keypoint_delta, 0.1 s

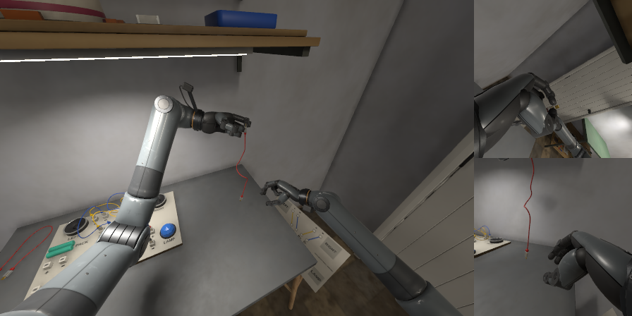R 121 512 428, -69 72 7, -33 -41 85, 29, tips 16 24 124, 26 69 124, 6 70 125, -13 40 66. L 29 204 425, 78 9 -61, -57 -27 -77, 0, tips 17 -33 108, 25 -55 109, 6 -44 66, -14 -42 58. Base. Head 0 36. Camera 1470, 0 59 81, 100 0 0

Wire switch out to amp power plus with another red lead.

R489515500490491501492492491t500500500i500500500m500499500r500500500 L502492498500481500496478492t501497499i500503499m500500500r500500500 B500500500
